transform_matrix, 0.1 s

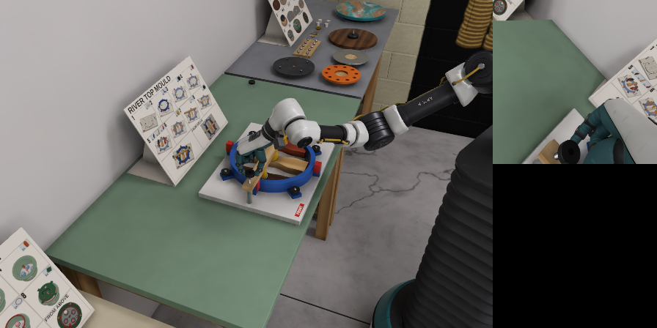R 537 -559 140, 0 0 -100, 65 -76 0, 13, tips 15 27 124, 15 65 125, 6 44 63, -10 43 56, -22 42 51. Base. Camera 1229 200 970, -53 -59 -61, -74 67 -1
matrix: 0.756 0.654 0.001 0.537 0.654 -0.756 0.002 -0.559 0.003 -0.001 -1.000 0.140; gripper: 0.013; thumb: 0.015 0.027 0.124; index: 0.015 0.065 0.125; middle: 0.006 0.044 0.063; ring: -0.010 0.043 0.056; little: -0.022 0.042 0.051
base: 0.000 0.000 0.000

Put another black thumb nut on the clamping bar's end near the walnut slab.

matrix: 0.762 0.647 0.000 0.539 0.647 -0.762 0.003 -0.559 0.002 -0.002 -1.000 0.134; gripper: 0.000; thumb: 0.017 0.041 0.120; index: 0.017 0.051 0.121; ring: -0.010 0.043 0.055
